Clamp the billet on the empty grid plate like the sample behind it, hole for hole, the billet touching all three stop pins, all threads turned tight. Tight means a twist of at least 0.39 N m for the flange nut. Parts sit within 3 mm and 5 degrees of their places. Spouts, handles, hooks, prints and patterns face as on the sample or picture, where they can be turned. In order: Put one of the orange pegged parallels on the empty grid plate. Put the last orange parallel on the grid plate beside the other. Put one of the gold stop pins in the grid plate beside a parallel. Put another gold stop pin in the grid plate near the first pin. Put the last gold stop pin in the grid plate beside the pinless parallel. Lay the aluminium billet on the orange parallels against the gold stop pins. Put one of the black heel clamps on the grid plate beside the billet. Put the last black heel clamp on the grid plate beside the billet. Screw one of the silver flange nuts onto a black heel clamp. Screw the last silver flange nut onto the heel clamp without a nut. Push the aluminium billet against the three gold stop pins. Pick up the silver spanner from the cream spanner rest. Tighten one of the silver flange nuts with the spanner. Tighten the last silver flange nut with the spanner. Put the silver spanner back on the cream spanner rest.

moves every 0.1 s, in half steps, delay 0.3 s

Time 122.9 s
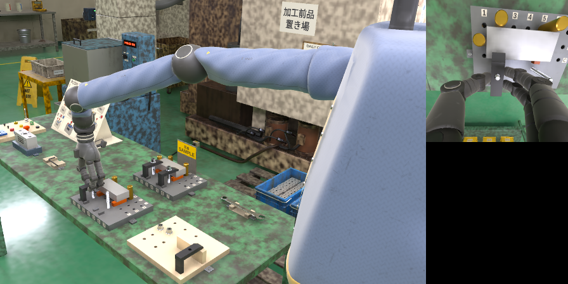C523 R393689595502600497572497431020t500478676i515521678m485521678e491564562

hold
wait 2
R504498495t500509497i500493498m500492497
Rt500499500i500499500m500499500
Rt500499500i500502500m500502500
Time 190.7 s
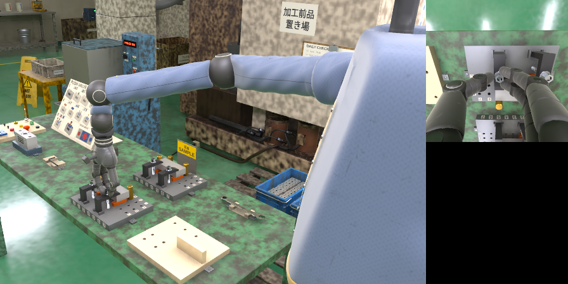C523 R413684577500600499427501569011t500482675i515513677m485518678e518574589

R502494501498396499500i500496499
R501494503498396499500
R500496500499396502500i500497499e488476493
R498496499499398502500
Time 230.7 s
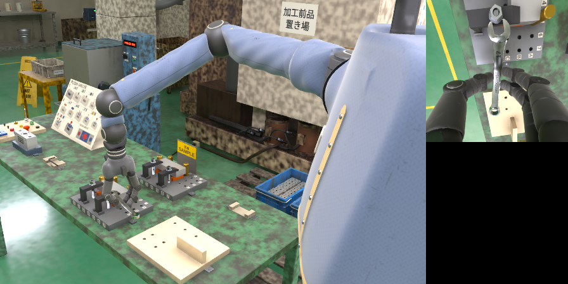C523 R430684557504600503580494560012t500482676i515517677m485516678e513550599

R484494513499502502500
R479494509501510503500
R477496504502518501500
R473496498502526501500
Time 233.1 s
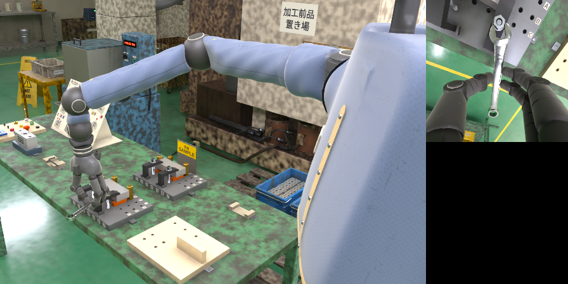C523 R403684555505600497592494461012t500482676i515518678m485516678e497559587

hold
hold
R507496503
R507496492503498499500
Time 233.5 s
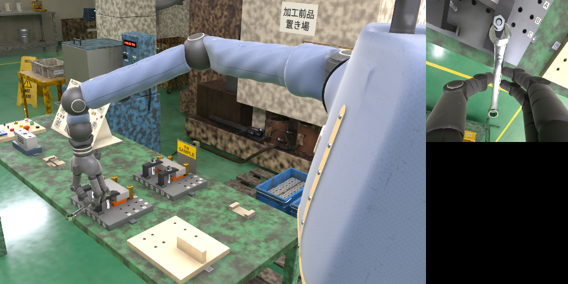C523 R403684555504600496592495460012t500482676i515518678m485516678e497559588

R512498486503492499500
R518496482503484499500i500489496
R525494480502474501500
R531494482500468500500e507488505
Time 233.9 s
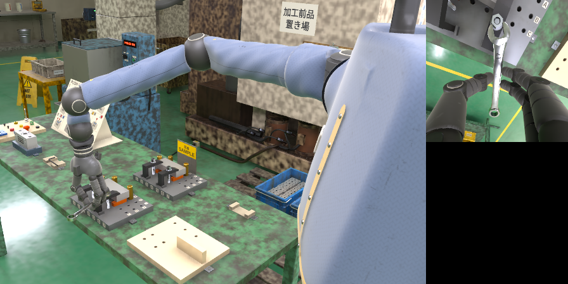C523 R404684554505600497592495461012t500482676i515517677m485516678e498559588

R534496490500466500500
R535494495500466500500
R536494497498466499500
R535496499499466497500
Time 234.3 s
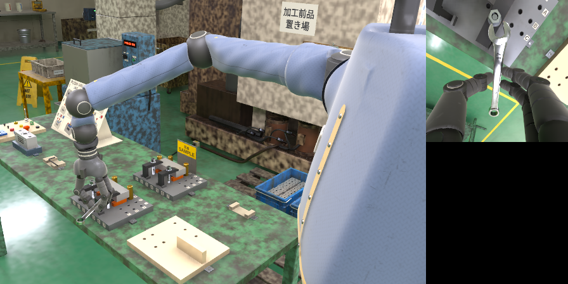C523 R409684551505600499598495480012t500482676i515517678m485516678e499557589

R534496501501466498500
R532496502500468500500
R525496502500474500500
R519494501500480500500
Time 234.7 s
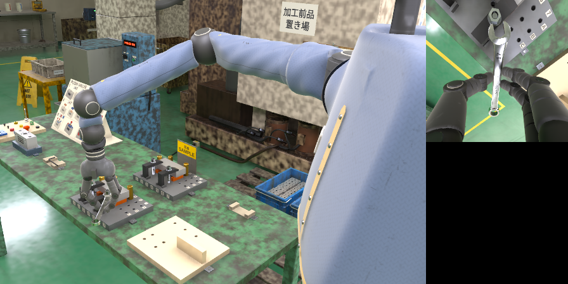C523 R416684551505600500600495504012t500482676i515517678m485516678e502555592

hold
R504496500
R503496499500500500500
hold
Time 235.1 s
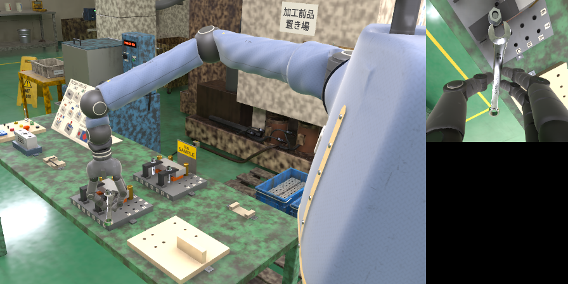C523 R421684552505600501597495522012t500482676i515517678m485516678e505554594

hold
hold
R500496496500498500500
R497498497
R499498497500498500500
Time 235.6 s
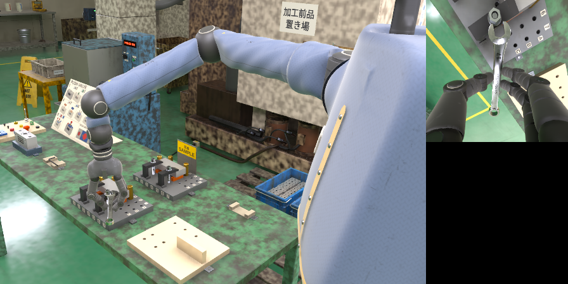C523 R421684552505600501597495522012t500482676i515517678m485516678e506554594

R500496500
R499494502
R498494506
R498496506
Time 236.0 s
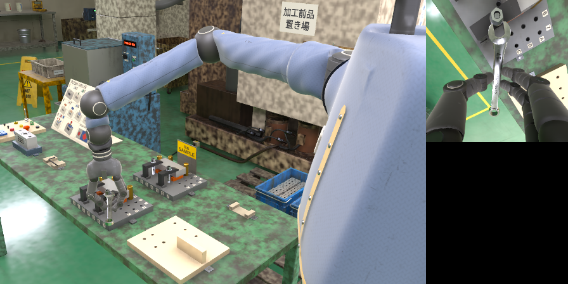C523 R420685552505600501597495523012t500482676i515517678m485516678e505554594

R497496507
R496496509
R496496509
R496496509
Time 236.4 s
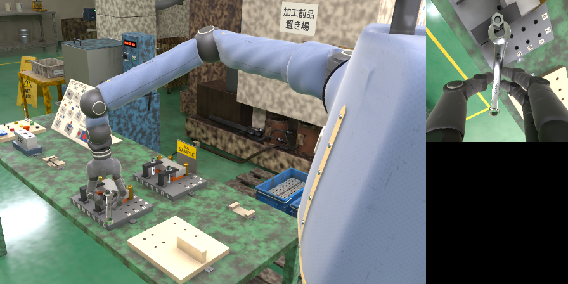C523 R419684554505600501597495523012t500482676i515517678m485516678e506554594

R497494507
R498494504
hold
R501496498
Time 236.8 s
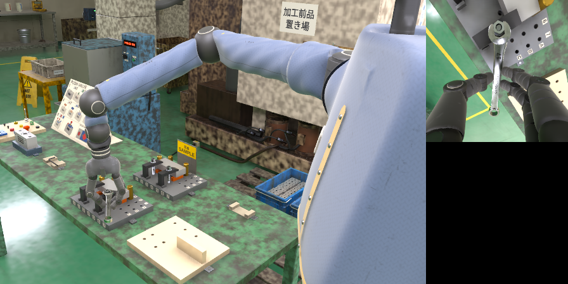C523 R418685556505600501597495523012t500482676i515517678m485516678e505554594

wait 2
R494496498500510500500
R487496495500520500500e484504491
R479494494502530501500
R474494494502534501500
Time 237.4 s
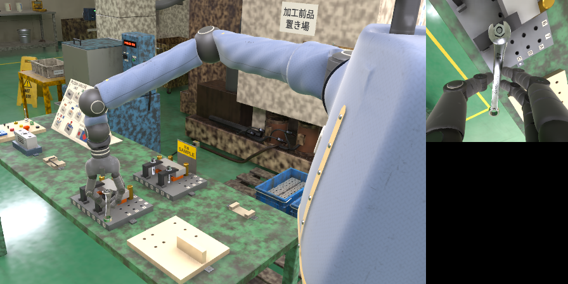C523 R418684557505600501597495523012t500482676i515517678m485516678e505554594

R473496498500538500500
R472496500500540500500
R471496501502540501500
R471494503502538501500
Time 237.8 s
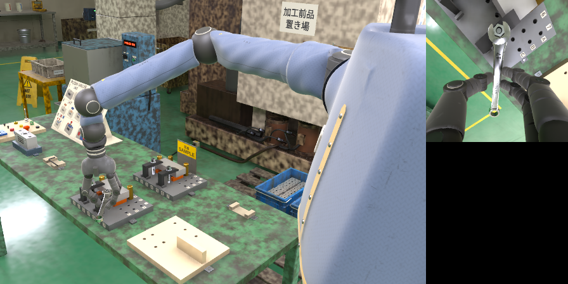C523 R414684556505600500600495505012t500482676i515517678m485516678e503555592

R472494506502538501500
R474496507502536501500
R480496507502530501500
R485494505500520500500
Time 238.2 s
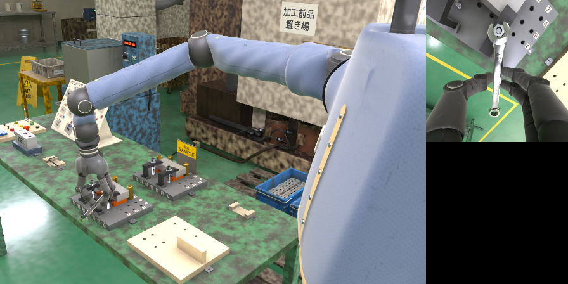C523 R408684557505600499597494476012t500483676i515517678m485517678e499557589

R493494501500510500500
R496494500501504503500
hold
hold
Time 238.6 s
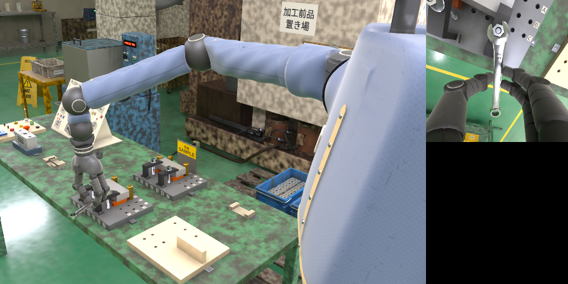C523 R403685558505600497590494456012t500483676i515518678m485518678e497560587

R499494497500500500500
hold
hold
R493494501502510501500
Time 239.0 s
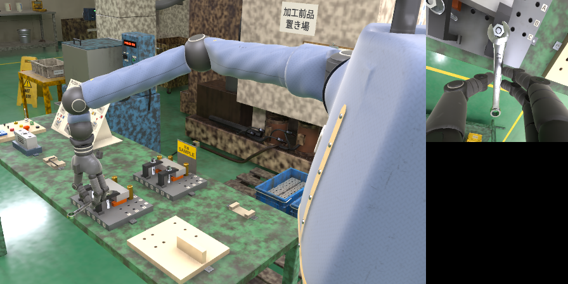C523 R403685558505600497589495455012t500483676i515518678m485518678e497560588

R486494507502520501500
R480494511502530501500m500484494e484508487
R477496514500536500500e481500484
R479494515500532500500e481494484
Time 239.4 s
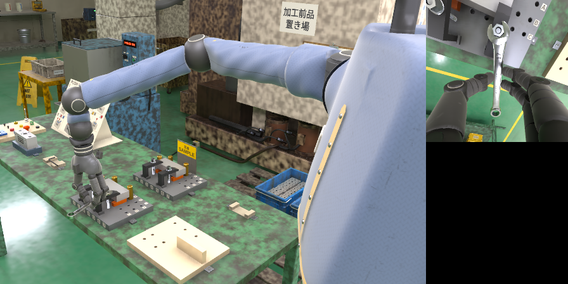C523 R403685559505600497588494452012t500483676i515518678m485518678e497560587

R485494511501522503500e487492490
R491494507501512503500e488494493
hold
R497494501502502501500
